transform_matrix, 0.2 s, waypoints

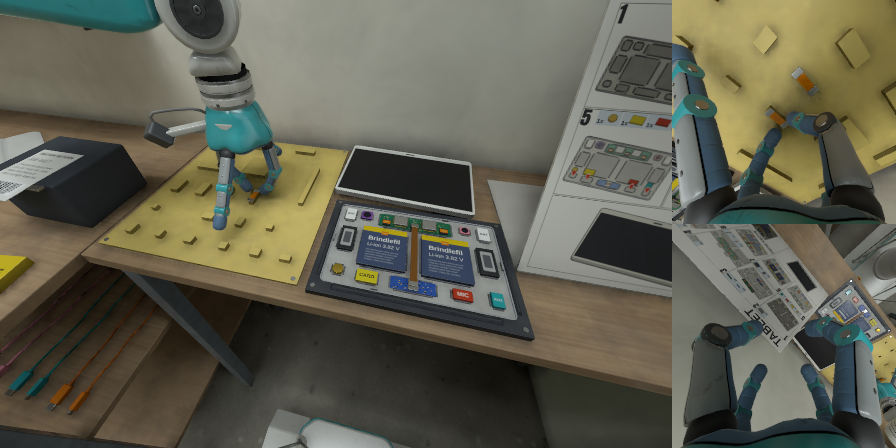R 442 -182 382, 10 -26 -96, 1 97 -26, 60, tips 0 -37 123, 36 0 123, 0 36 123, -36 0 123. L 436 212 19, 1 0 -100, 1 100 0, 13, tips 0 13 123, 95 0 110, 0 -13 123, -92 0 112. Base. Head 13 46. Camera 156 18 259, 68 16 -72, 22 -97 0
right matrix: -0.995 0.014 0.103 0.442 -0.013 0.966 -0.257 -0.182 -0.103 -0.257 -0.961 0.382; gripper: 0.060; thumb: 0.000 -0.037 0.123; index: 0.036 0.000 0.123; middle: 0.000 0.036 0.123; ring: -0.036 0.000 0.123
left matrix: -1.000 0.011 0.006 0.436 0.011 1.000 0.001 0.212 -0.006 0.001 -1.000 0.019; gripper: 0.013; thumb: 0.000 0.013 0.123; index: 0.095 0.000 0.110; middle: 0.000 -0.013 0.123; ring: -0.092 0.000 0.112
base: 0.000 0.000 0.000
head: 0.227 0.797

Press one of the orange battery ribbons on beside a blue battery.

right matrix: -0.995 0.015 0.103 0.442 -0.013 0.966 -0.257 -0.182 -0.104 -0.256 -0.961 0.382; thumb: 0.000 -0.036 0.123; index: 0.037 0.000 0.123; middle: 0.000 0.037 0.123; ring: -0.037 0.000 0.123
left matrix: -1.000 0.011 0.006 0.436 0.011 1.000 0.000 0.211 -0.006 0.000 -1.000 0.019; gripper: 0.003; thumb: 0.000 0.007 0.123; index: 0.096 0.000 0.108; middle: 0.000 -0.008 0.123; ring: -0.096 0.000 0.108
head: 0.224 0.795
